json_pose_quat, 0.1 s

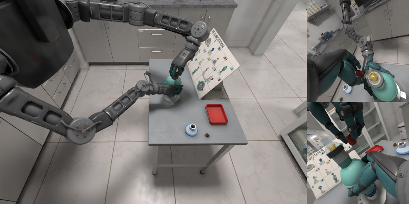R 580 211 117, 31 86 -40, 94 -33 0, 86, tips 15 -4 125, 21 99 126, 4 94 126, -13 93 122. L 589 163 231, 0 -2 -100, 58 82 -2, 29, tips 15 -24 124, 24 -68 126, 6 -67 125, -10 -41 59. Base. Camera 587 -448 748, -12 61 -78, 98 20 0
{"right": {"position": [0.580, 0.211, 0.117], "rotation": [0.315, -0.684, -0.484, -0.446], "gripper": 0.086, "thumb": [0.015, -0.004, 0.125], "index": [0.021, 0.099, 0.126], "middle": [0.004, 0.094, 0.126], "ring": [-0.013, 0.093, 0.122]}, "left": {"position": [0.589, 0.163, 0.231], "rotation": [0.001, 0.302, 0.953, -0.008], "gripper": 0.029, "thumb": [0.015, -0.024, 0.124], "index": [0.024, -0.068, 0.126], "middle": [0.006, -0.067, 0.125], "ring": [-0.010, -0.041, 0.059]}, "base": [0.000, 0.000, 0.000]}

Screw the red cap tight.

{"right": {"gripper": 0.071, "thumb": [0.013, 0.018, 0.127], "index": [0.021, 0.094, 0.128], "middle": [0.004, 0.084, 0.125], "ring": [-0.013, 0.089, 0.123]}, "left": {"position": [0.589, 0.163, 0.232], "rotation": [0.001, 0.293, 0.956, -0.008], "gripper": 0.028, "thumb": [0.015, -0.025, 0.124], "index": [0.024, -0.069, 0.126], "middle": [0.006, -0.068, 0.125], "ring": [-0.010, -0.041, 0.064]}}
